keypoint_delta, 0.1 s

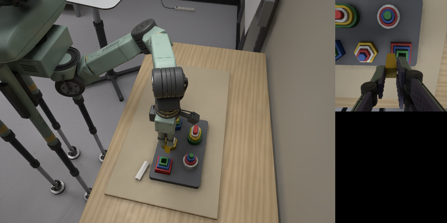R 0 636 393, -1 100 1, -20 1 -98, 15. Base. Camera 820, 0 79 62, 100 0 0

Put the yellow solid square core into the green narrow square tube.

R491511481499501491501500504 B500500500
